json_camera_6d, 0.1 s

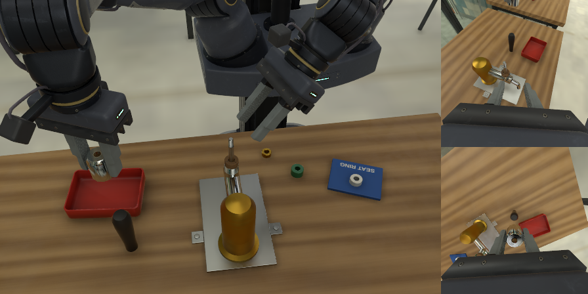R -168 22 578, 4 69 73, -95 -20 24, 35. L 53 -39 698, -59 72 36, -42 -65 63, 42. Camera 658, -4 -68 -73
{"right": {"position": [-0.168, 0.022, 0.578], "rotation": [-0.313, 0.699, -0.643, -0.949, -0.205, 0.239], "gripper": 0.035}, "left": {"position": [0.053, -0.039, 0.698], "rotation": [-0.688, -0.223, -0.691, -0.420, -0.654, 0.629], "gripper": 0.042}}

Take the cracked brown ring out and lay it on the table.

{"right": {"position": [-0.168, 0.022, 0.578], "rotation": [-0.313, 0.699, -0.643, -0.949, -0.205, 0.239], "gripper": 0.025}, "left": {"position": [0.027, -0.034, 0.656], "rotation": [-0.671, -0.197, -0.715, -0.467, -0.637, 0.614], "gripper": 0.042}}
